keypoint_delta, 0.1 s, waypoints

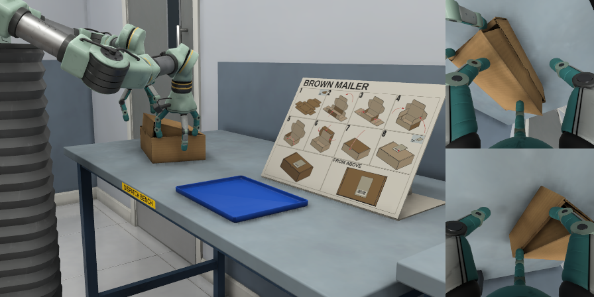R -131 240 1362, -8 96 26, -30 -27 92, 109, tips 0 -62 147, 54 31 147, -54 31 147. L -249 182 1472, 14 99 5, -94 15 -30, 111, tips 0 64 147, 55 -31 147, -55 -32 146. Base. Camera 1125, 0 20 98, 100 0 0

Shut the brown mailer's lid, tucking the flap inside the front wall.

R496511502499495506504510480t500500499i494492501m504499501 L491507498493500498502501501t500500500i500500500m500500500 B500500500
